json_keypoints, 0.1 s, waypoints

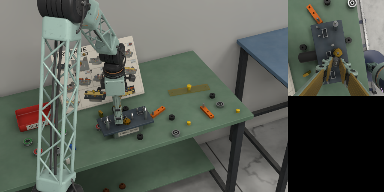R 471 -353 97, 0 0 -100, -95 31 0, 26. Base. Camera -893 1 1298, 75 -26 -61, -36 -93 -4
{"arm": {"points": [471.8, -352.4, 217.4, 493.5, -359.8, 97.3, 449.5, -345.7, 97.4]}, "base": [0.0, 0.0, 0.000]}

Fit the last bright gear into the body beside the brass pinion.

{"arm": {"points": [471.3, -349.6, 281.6, 493.0, -357.0, 161.6, 449.1, -342.9, 161.6]}, "base": [0.1, 0.1, 0.000]}
